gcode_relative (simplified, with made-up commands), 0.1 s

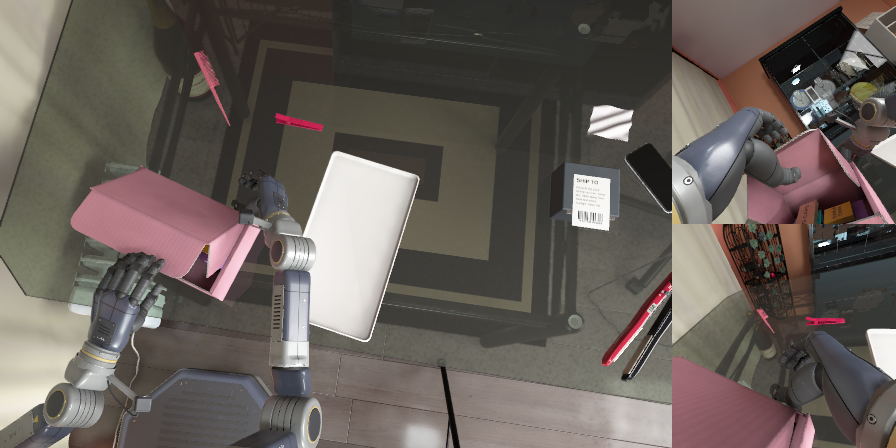R 633 -126 814, 16 75 -64, 98 -21 0, 34, tips 15 22 124, 21 72 125, 4 71 126, -12 72 121, -27 74 110. L 409 -42 992, 81 -27 -52, -50 16 -85, 56, tips 15 -11 125, 21 -82 126, 4 -82 125, -13 -83 121, -27 -85 109. Base. Camera 282 -375 1919, 26 3 -96, 10 -99 -1

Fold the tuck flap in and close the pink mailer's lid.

T1 G91 G1 X0.0 Y0.0 Z0.0 A0.0 B0.0 C0.0 S34.7
T2 G91 G1 X0.4 Y-0.1 Z7.0 A1.2 B4.1 C0.1 S55.7
